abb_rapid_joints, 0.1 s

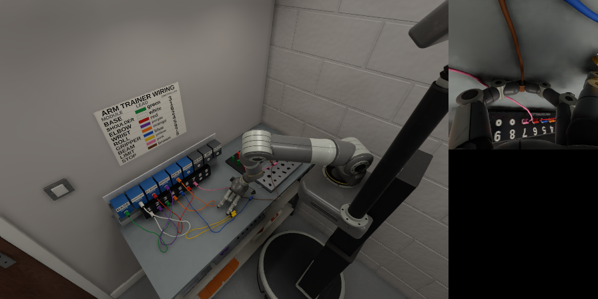R joints -55 72 -30 121 -16 -54 -23, 511 232 5, 39 31 -87, -49 87 9, 7, tips 0 -18 154, 30 123 159, 0 12 159, -30 103 172. Torso joints 964. Base. Camera -53 759 1084, 56 -49 -67, -68 -74 -2
MoveAbsJ [-55.4,71.5,-30.3,121.1,-16.1,-54.2,-22.5], vmax, fine, tool0;
g_MoveTo 6.7;
Set_thumb [0.0,-18.4,154.5];
Set_index [30.3,122.9,158.7];
Set_middle [0.0,11.6,159.1];
Set_ring [-30.3,103.2,172.2];
Set_torso [964.0];
Set_base [0.0,0.0,0.0];

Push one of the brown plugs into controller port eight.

MoveAbsJ [-55.8,70.7,-30.4,122.0,-15.8,-54.1,-22.9], vmax, fine, tool0;
g_MoveTo 0.0;
Set_thumb [0.0,-3.3,147.9];
Set_index [30.3,114.9,165.7];
Set_middle [0.0,-14.6,141.3];
Set_ring [-30.3,96.2,175.2];
